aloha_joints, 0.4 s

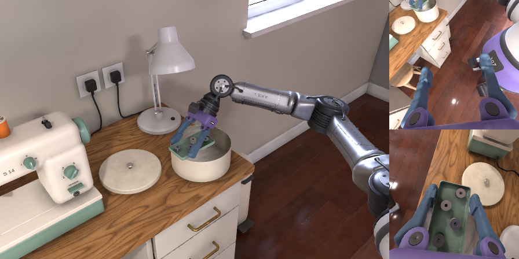R joints 76 80 -64 78 -62 72 -50, 538 -516 880, 49 49 -72, 70 -71 0, 69. L joints 77 30 -38 107 -66 89 -9, 394 52 1026, -15 -76 -63, -99 8 14, 100. Torso joints 39. Camera 424 331 1566, 8 -80 -59, -100 -9 -1
[1.347, 0.529, -0.669, 1.864, -1.154, 1.554, -0.161, 1.00, 1.332, 1.403, -1.120, 1.369, -1.080, 1.252, -0.867, 0.69, 0.039]

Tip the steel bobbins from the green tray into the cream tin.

[1.346, 0.530, -0.669, 1.864, -1.154, 1.554, -0.162, 1.00, 1.310, 1.461, -1.092, 1.213, -1.017, 1.369, -1.046, 0.61, 0.039]
